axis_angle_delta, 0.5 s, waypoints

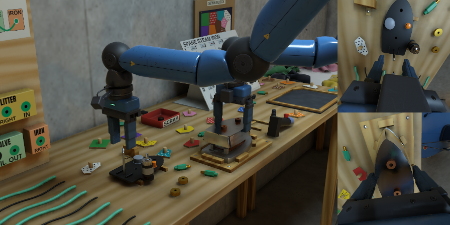R 469 127 96, 0 0 -100, -98 -19 0, 90. L 543 471 114, 0 -1 -100, -99 -17 0, 48. Base. Camera -308 1007 536, 73 -60 -33, -64 -77 -2

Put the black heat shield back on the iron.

right position: 0.0 0.0 -1.1; rotation: 0.93 -0.37 0.01 0.1; gripper: 8.0
left position: 0.0 0.0 0.0
base: 0.0 0.0 0.0
